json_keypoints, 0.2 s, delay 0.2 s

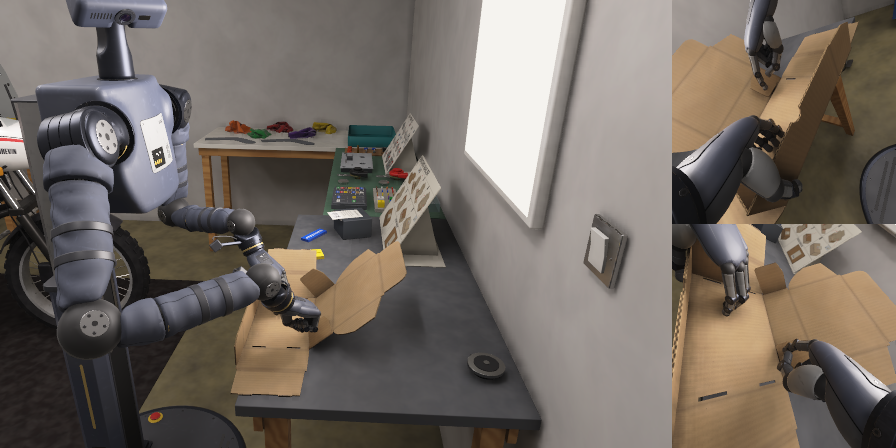R 440 -138 834, 0 0 -100, 64 77 0, 0, tips 33 78 94, 29 110 122, 5 40 64, -9 37 59, -22 38 54. L 337 40 819, -5 4 -100, -81 59 6, 66, tips 15 -9 124, 21 -94 125, 4 -85 125, -12 -82 122, -27 -84 109. Base. Camera 541 -1059 1487, -2 93 -37, 100 2 2
{"right": {"points": [440.2, -137.5, 953.7, 434.0, -145.5, 833.7, 446.9, -130.2, 833.7], "thumb": [33.0, 78.2, 94.3], "index": [28.9, 109.5, 121.6], "middle": [5.2, 40.1, 63.8], "ring": [-9.5, 37.2, 58.6], "little": [-21.7, 37.6, 54.5]}, "left": {"points": [343.4, 35.8, 938.8, 302.7, 65.3, 821.6, 372.2, 14.8, 816.4], "thumb": [15.2, -8.7, 124.3], "index": [21.2, -94.5, 124.8], "middle": [4.1, -85.1, 124.5], "ring": [-12.3, -82.4, 121.5], "little": [-27.1, -83.9, 109.3]}, "base": [0.0, 0.0, 0.000]}

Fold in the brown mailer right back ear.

{"right": {"points": [428.5, -170.5, 971.0, 422.8, -178.5, 851.0, 434.3, -162.2, 851.0], "thumb": [32.9, 78.1, 94.3], "index": [28.8, 110.8, 120.9], "middle": [5.1, 40.7, 63.9], "ring": [-9.5, 37.3, 58.6], "little": [-21.5, 37.7, 54.4]}, "left": {"points": [344.5, 36.3, 928.5, 300.6, 68.0, 813.5, 367.9, 19.1, 804.8], "thumb": [14.7, -9.5, 124.3], "index": [21.1, -89.4, 125.2], "middle": [4.0, -84.0, 124.8], "ring": [-12.4, -83.0, 121.5]}, "base": [0.1, 0.0, 0.000]}
